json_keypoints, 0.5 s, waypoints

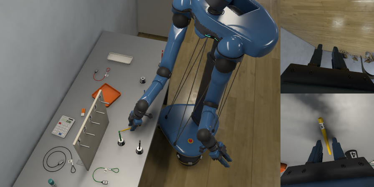R 604 86 18, 34 -5 -94, 15 99 0, 30. L 241 586 96, -37 70 -61, -86 -50 -6, 30. Base. Camera 898 853 1476, -26 -54 -80, -89 46 -2
{"right": {"points": [563.1, 92.9, 130.4, 600.0, 61.9, 17.7, 607.7, 111.0, 17.6]}, "left": {"points": [284.9, 501.7, 168.7, 219.5, 573.6, 94.0, 262.3, 598.6, 97.1]}, "base": [0.0, 0.0, 0.000]}

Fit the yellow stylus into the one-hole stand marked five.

{"right": {"points": [563.2, 92.9, 129.8, 602.4, 76.7, 17.1, 605.5, 96.4, 17.1]}, "left": {"points": [284.8, 501.7, 168.7, 219.4, 573.5, 94.1, 262.2, 598.5, 97.1]}}
